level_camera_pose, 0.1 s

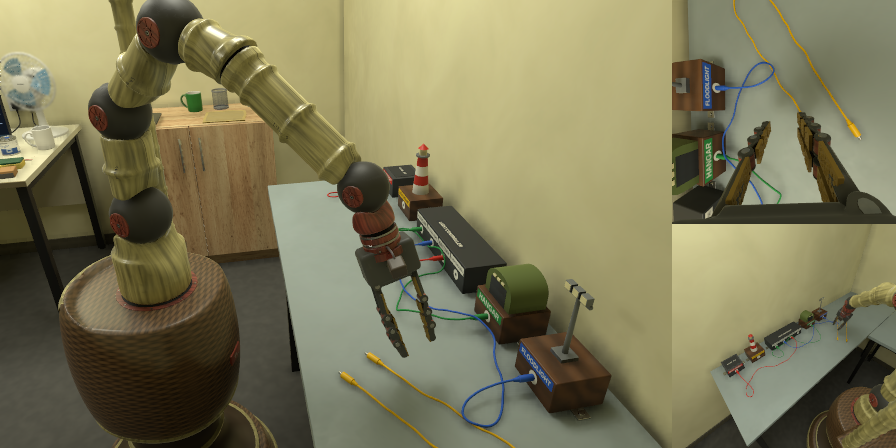R 126 562 662, 32 94 -16, -93 27 -24, 44. Base. Camera 1452, -1 46 89, 100 1 0
R531641416532594484407527476044 B500500500

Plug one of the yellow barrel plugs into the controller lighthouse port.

R527641416520597489411514457044
